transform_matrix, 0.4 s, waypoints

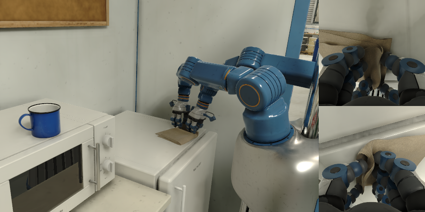R 509 173 887, 4 27 -96, -50 84 21, 7, tips 0 -19 114, 16 12 117, -15 11 118. L 587 214 887, -20 12 -97, 46 -86 -21, 22, tips 0 26 116, 15 -21 119, -16 -18 120. Camera -715 722 1426, 91 -27 -31, -27 -96 5
right matrix: -0.866 -0.499 0.041 0.509 -0.471 0.840 0.268 0.173 -0.168 0.212 -0.963 0.887; gripper: 0.007; thumb: 0.000 -0.019 0.114; index: 0.016 0.012 0.117; middle: -0.015 0.011 0.118
left matrix: 0.863 0.464 -0.200 0.587 0.492 -0.861 0.125 0.214 -0.115 -0.207 -0.972 0.887; gripper: 0.022; thumb: 0.000 0.026 0.116; index: 0.015 -0.021 0.119; middle: -0.016 -0.018 0.120

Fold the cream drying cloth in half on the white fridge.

right matrix: -0.866 -0.499 0.041 0.516 -0.472 0.840 0.268 0.162 -0.168 0.212 -0.963 0.890; gripper: 0.038; thumb: 0.000 -0.032 0.116; index: 0.015 0.030 0.117; middle: -0.015 0.030 0.118
left matrix: 0.863 0.464 -0.201 0.593 0.493 -0.861 0.125 0.203 -0.115 -0.206 -0.972 0.889; gripper: 0.070; thumb: 0.000 0.048 0.116; index: 0.015 -0.045 0.118; middle: -0.016 -0.046 0.118
